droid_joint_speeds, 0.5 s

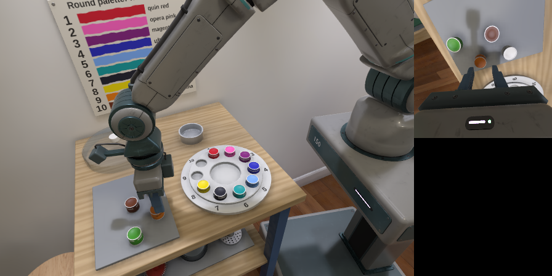R joints -12 42 -9 93 9 45 -1, 613 59 880, 0 0 -100, 0 -100 0, 40. Torso joints 517. Base. Camera 531 412 1317, -8 -78 -63, -99 15 -6

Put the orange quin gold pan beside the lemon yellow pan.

[0.00, 0.05, 0.00, -0.08, 0.00, 0.03, 0.01, 0.64, 0.000, 0.000, 0.000, 0.000]
